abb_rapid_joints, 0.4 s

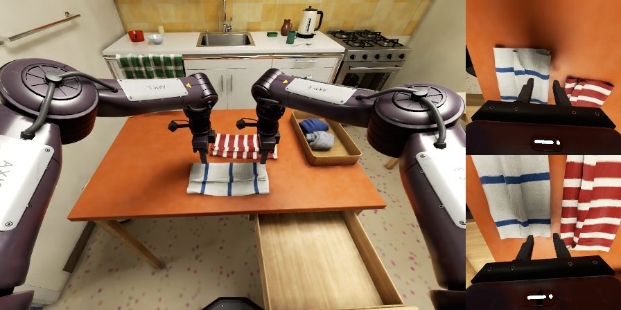R joints 101 12 -113 59 -77 19 47, 609 -111 913, 1 0 -100, 100 0 1, 40. L joints 108 8 -129 62 -65 32 55, 611 106 913, 0 0 -100, 100 0 0, 39. Torso joints 699. Base. Head 0 46. Camera 137 0 1411, 69 0 -72, 0 -100 0
T_ROB_R: MoveAbsJ [100.6,12.1,-112.9,58.6,-77.1,19.0,46.7], vmax, fine, tool0;
T_ROB_R: g_MoveTo 39.7;
T_ROB_L: MoveAbsJ [107.8,7.6,-128.9,61.9,-64.8,32.0,55.4], vmax, fine, tool0;
T_ROB_L: g_MoveTo 39.5;
Set_torso [698.8];
Set_base [0.0,0.0,0.0];
Set_head [0.0,45.9];

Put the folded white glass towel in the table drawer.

T_ROB_R: MoveAbsJ [100.2,11.9,-112.9,58.5,-76.8,18.7,47.0], vmax, fine, tool0;
T_ROB_L: MoveAbsJ [107.5,7.9,-128.9,62.3,-64.5,31.5,55.5], vmax, fine, tool0;
Set_base [0.1,0.0,0.0];
